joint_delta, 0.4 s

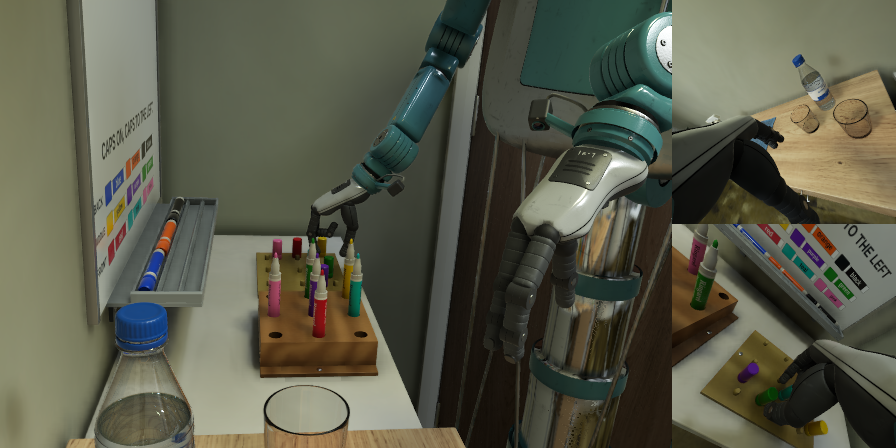R joints -35 40 -16 96 -25 -42 96, 193 -420 64, 0 -1 -100, 80 -60 0, 20, tips 16 22 125, 15 72 125, 6 43 74. L joints 14 20 -27 107 0 -81 42, 458 201 256, 0 0 -100, -98 -20 0, 96, tips 15 12 123, 21 -106 124, 4 -106 125. Torso joints 522. Base. Camera 871 463 466, -59 -75 -30, -80 60 6

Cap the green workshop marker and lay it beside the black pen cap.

R537462490424469540505488t499509500i500494500m500500500 B500500500
